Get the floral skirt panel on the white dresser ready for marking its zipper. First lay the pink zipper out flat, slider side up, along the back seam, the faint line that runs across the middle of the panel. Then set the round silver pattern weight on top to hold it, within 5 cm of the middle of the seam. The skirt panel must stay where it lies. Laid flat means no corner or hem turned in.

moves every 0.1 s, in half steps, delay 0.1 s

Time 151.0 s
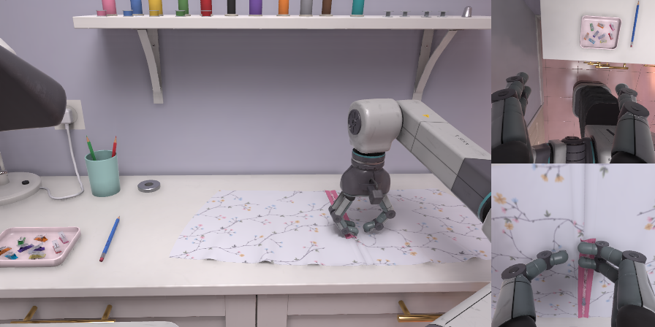C523 R556611419502600500400502498013t500485629i512514631m488514631e582570330 L373548370500598517600500502126t500575645i512426647m488426647e306541318

hold
R498498498
R498490498
R498478498
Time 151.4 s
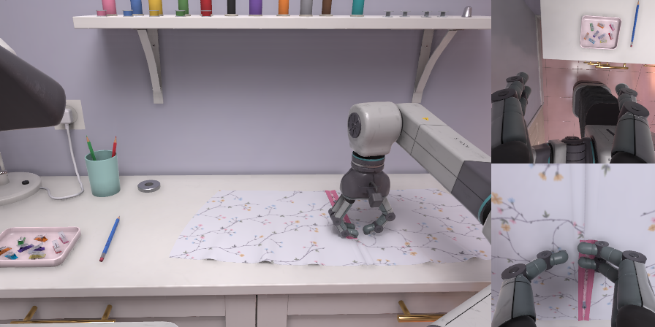C523 R556612419502600500400502498012t500485629i512514630m488514630e582570330 L373548370500598517600500502126t500575645i512426647m488426647e306541318

R500462498
R500454498
R498452498
R498456496
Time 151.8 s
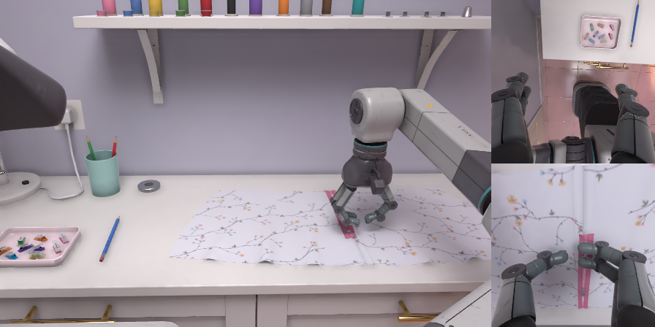C523 R556604419502600500400502498012t500485629i512514631m488514630e581569331 L373548370500598517600500502126t500575645i512426647m488426647e306541318

R498470498
R500486498
hold
hold
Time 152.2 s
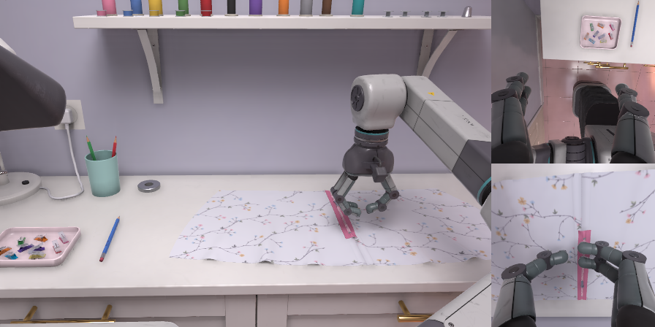C523 R556600419502600500400502498012t500485629i512514631m488514630e581567332 L373548370500598517600500502126t500575645i512426647m488426647e306541318

Rt500499501
Rt500493507i500507506m500507506
Rt500476516i500525516m500525516
Rt500457517i500541517m500541517
Rt500451511i500548511m500548511
Rt500462502
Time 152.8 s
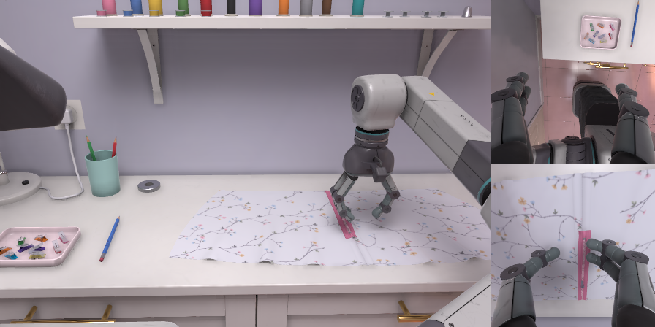C523 R556600419502600500400502498053t500464644i512535645m488535645e581567332 L373548370500598517600500502126t500575645i512426647m488426647e306541318

Rt500478497i500519499
Ri500511498m500511498
hold
R496496500t500503500i500500499m500500499
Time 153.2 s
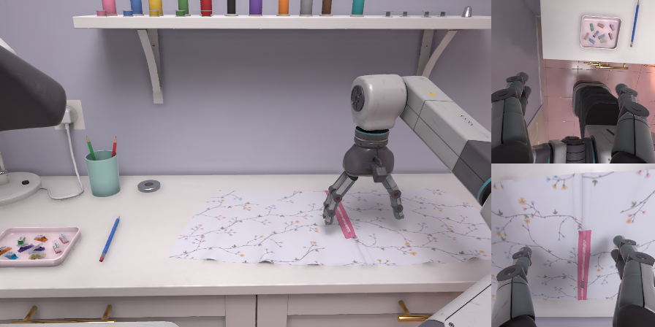C523 R556600419502600500400502498126t500426646i512569648m488569648e581567332 L373548370500598517600500502126t500575645i512426647m488426647e306541318

R482494505504500502500t500509500i500492499m500491499
R463490510508500502500t500512500i500489499m500489499
R447486517510502504500t500511499i500490499m500490499
R435484523512502505500t500509500i500489500m500489500
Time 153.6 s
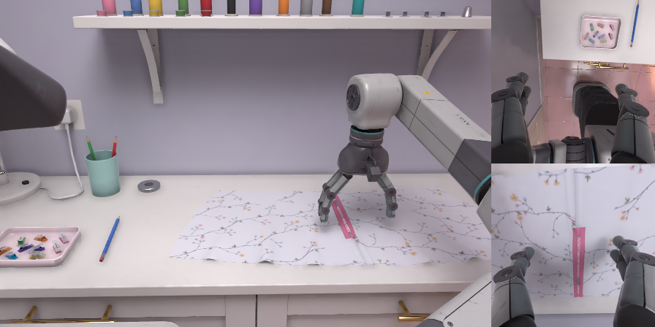C523 R553599421501600503400501498114t500433646i512565647m488564647e580567333 L373548370500598517600500502126t500575645i512426647m488426647e306541318

R429484524514500505500t500506500i500488500m500488500
R429482524514500507500t500505500i500488500m500488500e481488527
R431482525514500507500t500506500i500489500m500488500
R429482524514500507500t500507500i500488500m500488500
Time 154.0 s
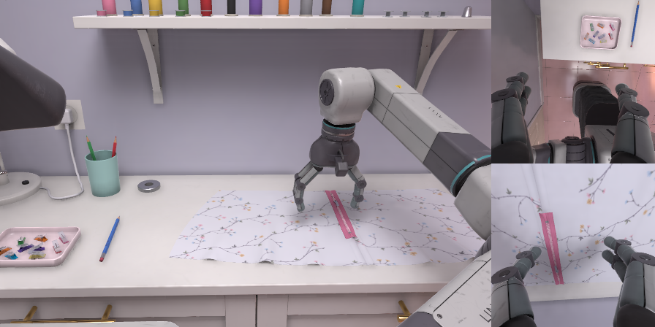C523 R538596427497599512400497499092t500443646i512552647m488551647e577566337 L373548370500598517600500502126t500575645i512426647m488426647e306541318

R429486522514500505500t500508500i500488500m500488500
R429486524514500505500t500509500i500488500m500488500
R429486524514500507500t500509500i500488500m500488500
R429488526512500507500t500509500i500488500m500488500
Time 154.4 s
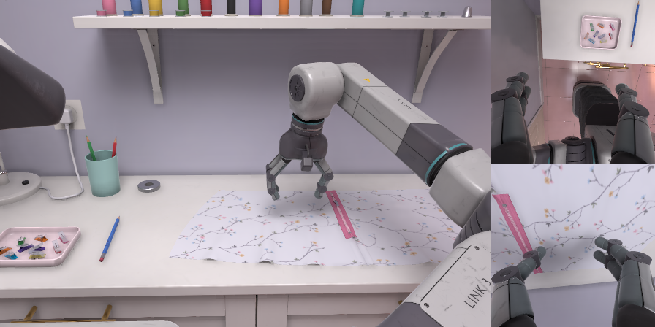C523 R522593433494597522400494499070t500451646i512539647m488538647e573565343 L373548370500599517600500502126t500575645i512426647m488426647e306541318

R429490526512500505500t500509500i500488500m500488500
R427494526510498504500t500510500i500489500m500489500
R429496524508498506500t500512500i500495500m500495500
R429498526508498506500t500512500i500495500m500496500
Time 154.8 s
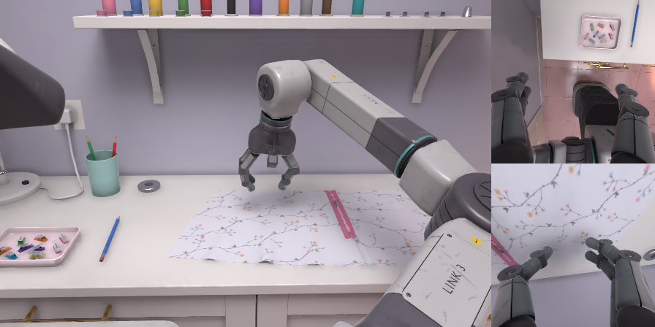C523 R506592439490595529401490498046t500462646i512525647m488524647e567564350 L373548370500598517600500502126t500575645i512426647m488426647e306541318

R431500527508498504500t500513500e460494534
R429502526508498504500t500503499i500496499m500496499
R431502527506498504500t500511496i500490497m500490497
R431504527506498504500t500502500i500499500m500499500
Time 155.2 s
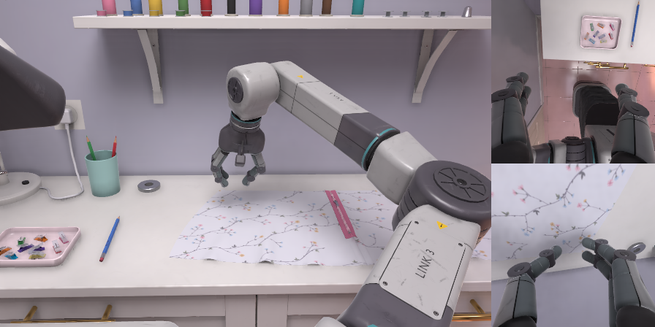C523 R491592446486593534401486496028t500475646i512521647m488521647e559563357 L373548370500598517600500502126t500575645i512426647m488426647e306541318

R431504527506498504500t500509498i500495499m500496499
R431504527506498504500t500498502i500505502m500505502
R431506527506496504500t500499501i500504501m500504501
R431506527
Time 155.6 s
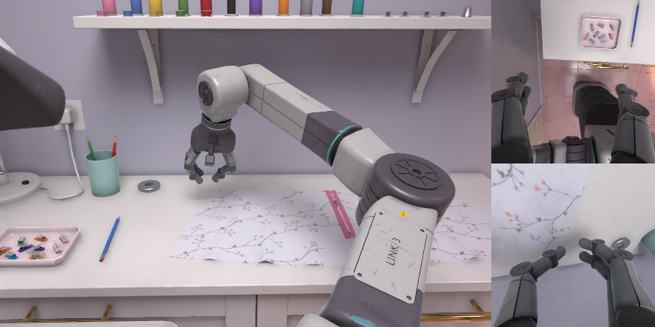C523 R475594452483591537402484494018t500481644i512516646m488516646e548563364 L373548370500598517600500502126t500575645i512426647m488426647e306541318

R431504527504498504500
R431504527506498504500
R433504525506498504500
R431504525506498504500
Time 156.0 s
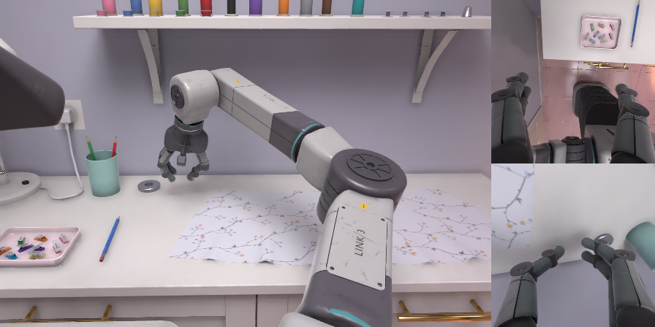C523 R459596459479590539402481491025t500478645i512520647m488520647e536563370 L373548370500598517600500502126t500575645i512426647m488426647e306541318

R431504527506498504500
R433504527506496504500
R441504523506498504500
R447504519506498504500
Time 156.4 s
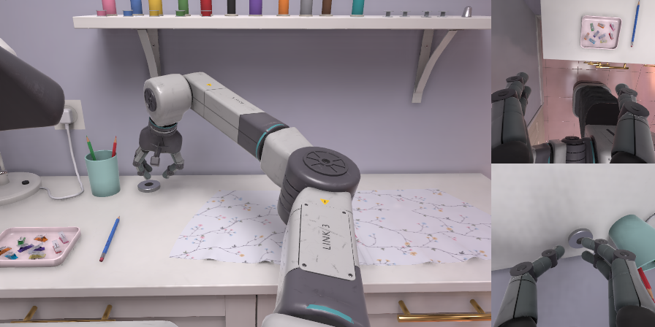C523 R444597465476588541403479488025t500478645i512521647m488520647e522564374 L373548370500598517600500502126t500575645i512426647m488426647e306541318

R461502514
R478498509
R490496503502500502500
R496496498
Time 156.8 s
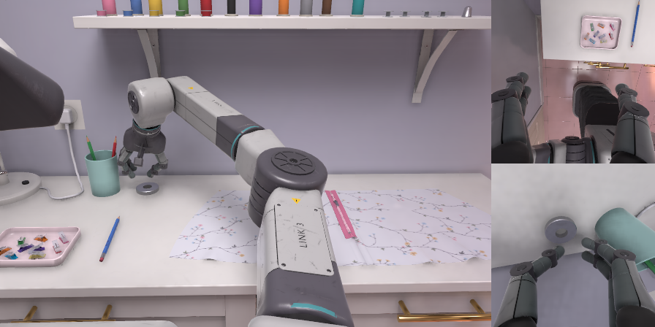C523 R434599469474587543403478487025t500478645i512521647m488520647e512565375 L373548370500598517600500502126t500575645i512426647m488426647e306541318

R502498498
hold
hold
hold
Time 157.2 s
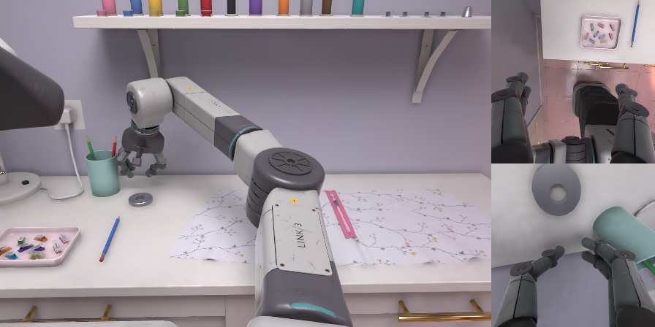C523 R434599469474586543404477487025t500478645i512521647m488520647e512565375 L373548370500598517600500502126t500575645i512426647m488426647e306541318

R502496496
R502496494
R501496480498500498500
R500496460492502496500
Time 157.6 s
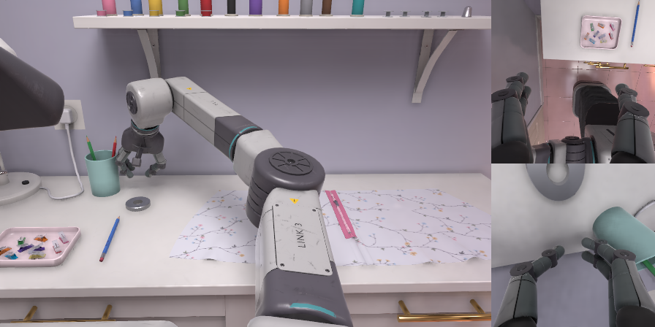C523 R434599469473586543404477487025t500478645i512521647m488520647e512565375 L373548370500598517600500502126t500575645i512426647m488426647e306541318

R497496440488504493500
R496496428486504491500
R496498428486502491500
R497498438486502491500
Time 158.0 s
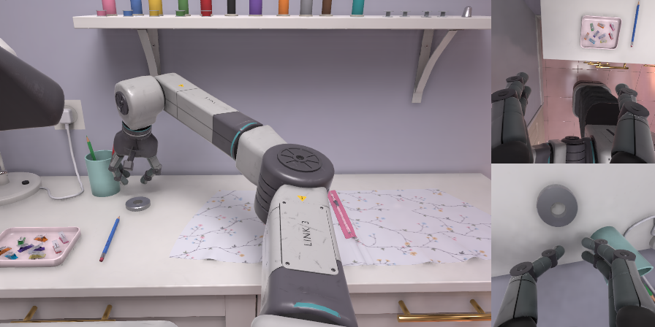C523 R433599458479590537402481490025t500478645i512521647m488520647e515563374 L373548370500598517600500502126t500575645i512426647m488426647e306541318

R498498454490502494500
R498496470494502496500
R501498482
R502498492498500500500
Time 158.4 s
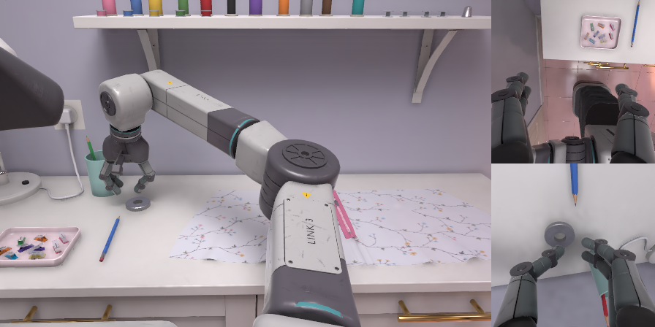C523 R432599447484594531401485493025t500478645i512521647m488520647e517561374 L373548370500598517600500502126t500575645i512426647m488426647e306541318

hold
hold
R500496498
hold
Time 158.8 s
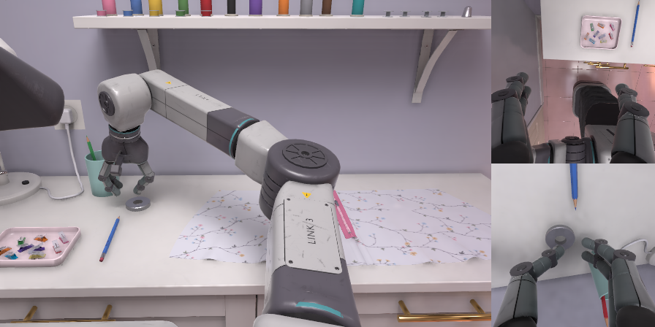C523 R432599447484594531401485493025t500478645i512521647m488520647e517561374 L373548370500598517600500502126t500575645i512426647m488426647e306541318

hold
hold
R504496498
R506498498
hold
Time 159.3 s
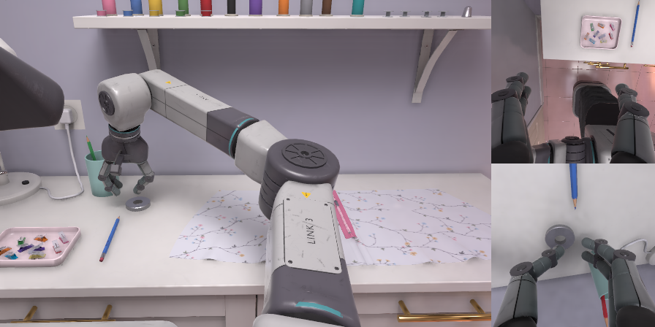C523 R432599447484594531401485493025t500478645i512521647m488520647e517561374 L373548370500598517600500502126t500575645i512426647m488426647e306541318

hold
hold
R500504500
R500512502
R500518504
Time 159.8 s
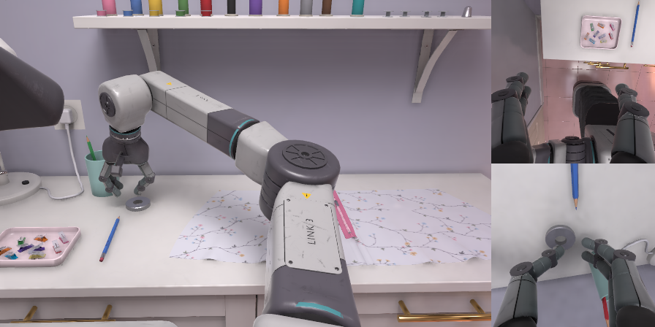C523 R432600447484594531401485493025t500478645i512521647m488520647e517562374 L373548370500598517600500502126t500575645i512426647m488426647e306541318

R500522504e492508502
R500520502
R502514500
R502512498
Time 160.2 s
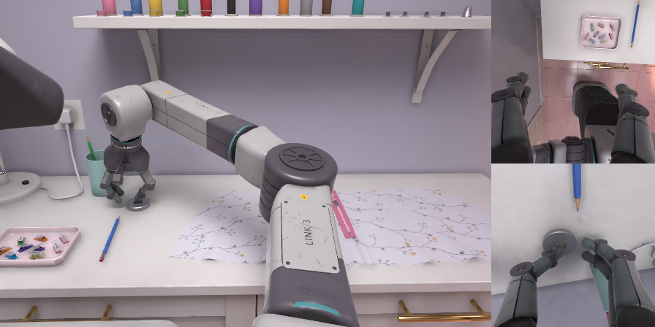C523 R432605448484594531401485493025t500478645i512521647m488520647e516563374 L373548370500598517600500502126t500575645i512426647m488426647e306541318

R504508498
R508502496496500498500
R516500495494502496500
R522498493490502496500
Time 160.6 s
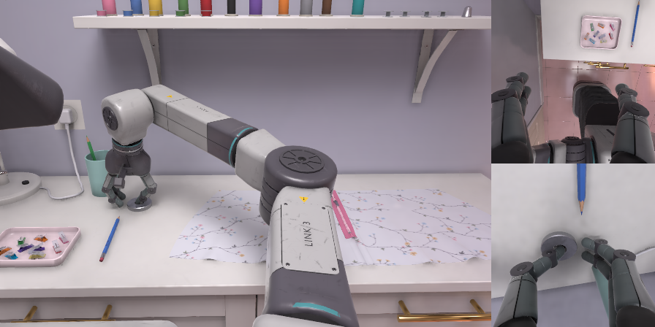C523 R433607448485595529401486494024t500479645i512521647m488520647e516564374 L373548370500598517600500502126t500575645i512426647m488426647e306541318

R530496492488502493500
R543498490485502489500
R549498488481502487500
R553498489479502487500
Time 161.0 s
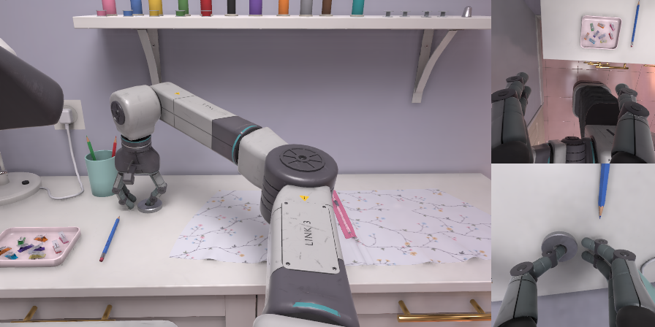C523 R440607446492598519400492496024t500479645i512521647m488520647e517563374 L373548370500598517600500502126t500575645i512426647m488426647e306541318

R549498488479502487500
R545498488483502487500
R537498490487502489500
R526498493490500494500
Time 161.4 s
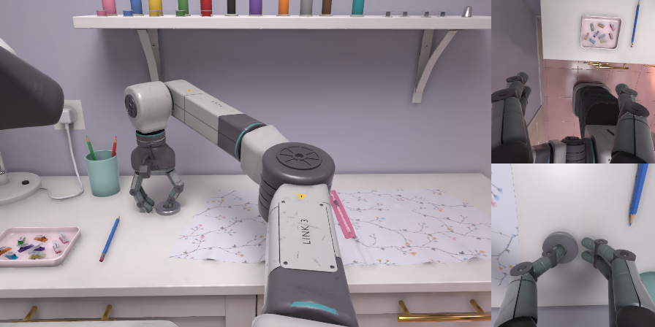C523 R451608444501600505400501498025t500479645i512521647m488520647e516563374 L373548370500598517600500502126t500575645i512426647m488426647e306541318

R516498493492500496500
R510498495
hold
hold
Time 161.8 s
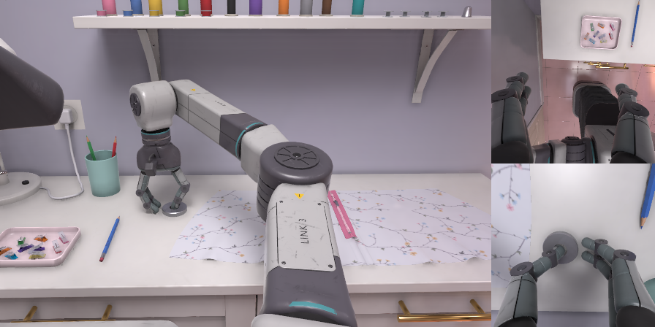C523 R453608443504600500400504499025t500479645i512521647m488520647e515562374 L373548370500598517600500502126t500575645i512426647m488426647e306541318

hold
R502498498500500498500
R502498498500500492500i500499500
R502496498501500488500
R502498498501500490500
R500502498
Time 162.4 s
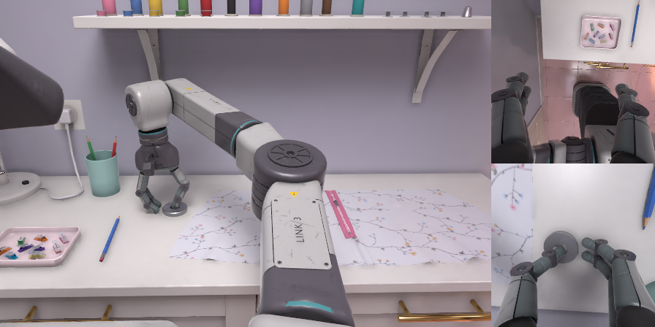C523 R454607443509600500400509499025t500479645i512520647m488520647e512561374 L373548370500598517600500502126t500575645i512426647m488426647e306541318

R502498498500500500500
hold
hold
Ri500501500
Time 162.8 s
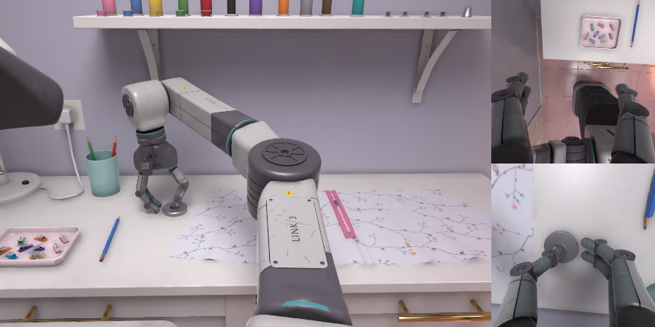C523 R453607443510599500401510499024t500478645i512520647m488520646e511561374 L373548370500598517600500502126t500575645i512426647m488426647e306541318

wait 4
R502498496
hold
hold
Rt500503500i500498500m500498500
Rt500505500i500496500m500496500
Rm500495500
Rt500505500i500496500
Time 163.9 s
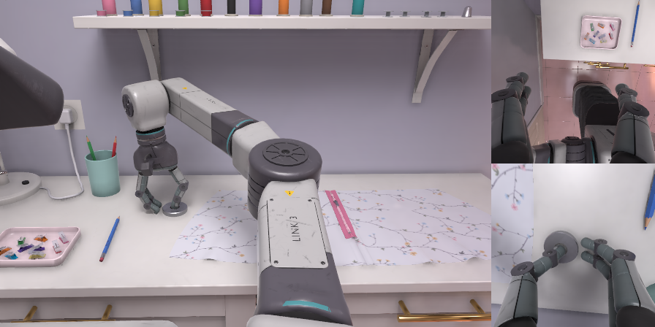C523 R453607443511599500401511499021t500481645i512519646m488519646e511561374 L373548370500598517600500502126t500575645i512426647m488426647e306541318

Rt500505500i500496500m500495500
Rt500499500i500496500m500495500
Rt500499500i500496500
Rt500498500i500495500m500501500
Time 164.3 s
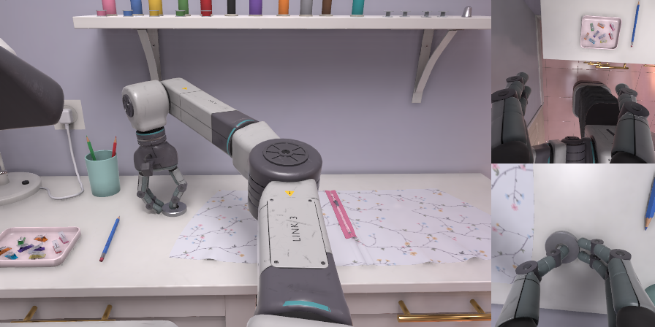C523 R454607443511599500401511499012t500485646i512515646m488514647e511561374 L373548370500598517600500502126t500575645i512426647m488426647e306541318

Ri500495500m500501500
Rt500502500i500499500m500499500
Rt500512496i500494497m500491497
Rt500521491i500487494m500484494
